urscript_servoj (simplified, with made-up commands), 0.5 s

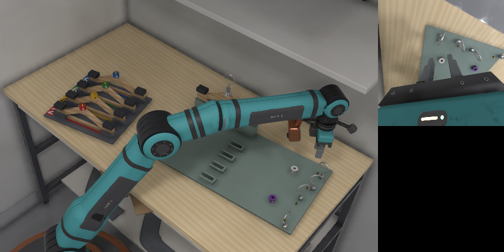R joints 49 30 61 0 88 -160, 646 -677 141, 1 -2 -100, -93 -36 0, 32. Camera -612 -798 1376, 65 32 -69, 46 -89 3
servoj([0.8580, 0.5256, 1.0567, -0.0016, 1.5356, -2.7995])
rq_move(180)

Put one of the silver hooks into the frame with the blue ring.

servoj([0.8807, 0.5983, 0.9840, 0.0020, 1.5531, -2.7897])
